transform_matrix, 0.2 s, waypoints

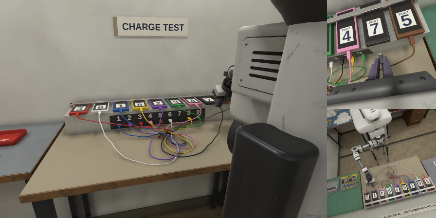R 768 -329 122, 56 -10 -82, -17 -99 0, 11. Base. Camera 54 271 410, 87 -36 -33, -38 -92 0
matrix: 0.808 -0.172 0.563 0.768 -0.140 -0.985 -0.100 -0.329 0.572 0.002 -0.820 0.122; gripper: 0.011
base: 0.000 0.000 0.000

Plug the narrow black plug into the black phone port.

matrix: 0.808 -0.161 0.566 0.783 -0.126 -0.987 -0.100 -0.329 0.575 0.009 -0.818 0.118; gripper: 0.000
